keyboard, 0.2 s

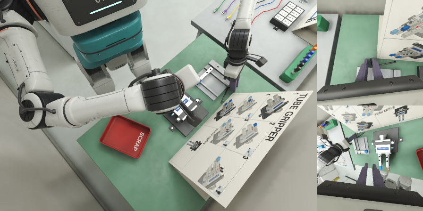R 84 489 254, 28 82 50, -78 50 -37, 18. L 359 686 345, 31 93 -20, -54 0 -84, 16. Base. Camera 703, 2 94 34, 100 -3 0

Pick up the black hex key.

L> d4 f1 w2 i3 q1 j5
